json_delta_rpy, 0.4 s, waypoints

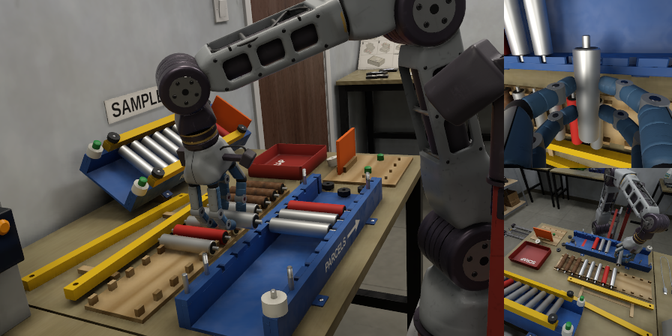R 658 206 98, -1 -28 -96, 0 96 -28, 21, tips 19 -18 146, 18 18 146, -18 18 146, -18 -19 146. Camera 205 887 434, 48 -83 -30, -88 -47 -10

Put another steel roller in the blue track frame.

{"arm": {"position": {"x": -86.9, "y": -35.4, "z": -8.8}, "rotation": {"roll": 0.2, "pitch": 0.2, "yaw": 0.0}, "grip": 0.05, "thumb": {"thumb_x": -0.1, "thumb_y": 22.7, "thumb_z": -10.8}, "index": {"index_x": 0.0, "index_y": -31.1, "index_z": -15.1}, "middle": {"middle_x": 0.0, "middle_y": -31.0, "middle_z": -16.0}, "ring": {"ring_x": 0.0, "ring_y": 31.8, "ring_z": -16.0}}}
